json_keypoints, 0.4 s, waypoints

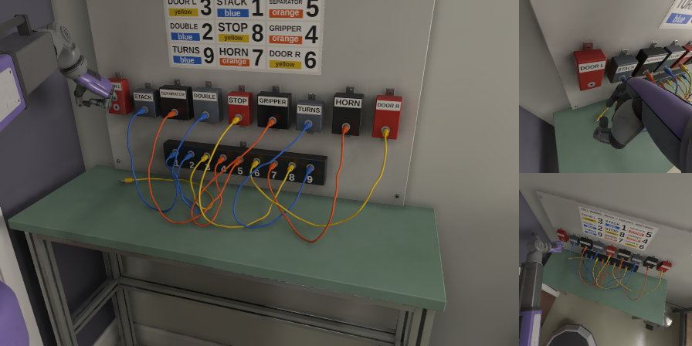R 681 454 1043, 4 43 -90, 86 -47 -18, 7, tips 17 29 104, 18 66 105, 6 36 87, -9 32 79, -18 32 70. Base. Camera -23 -525 1367, 76 49 -42, 53 -85 -1
{"arm": {"points": [676.0, 403.2, 1151.9, 669.3, 460.5, 1045.9, 692.3, 448.0, 1041.0], "thumb": [17.1, 29.4, 104.2], "index": [18.0, 66.1, 105.1], "middle": [6.4, 36.2, 86.5], "ring": [-8.6, 31.6, 78.7], "little": [-17.9, 32.0, 70.3]}, "base": [0.0, 0.0, 0.000]}

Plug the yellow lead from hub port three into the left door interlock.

{"arm": {"points": [673.8, 431.0, 1106.1, 648.1, 480.8, 999.2, 674.6, 479.6, 995.6], "thumb": [17.2, 28.8, 104.1], "index": [18.0, 66.7, 104.4], "middle": [6.2, 36.0, 86.1], "ring": [-8.6, 31.5, 78.1], "little": [-17.7, 32.1, 71.0]}, "base": [0.0, 0.1, 0.000]}
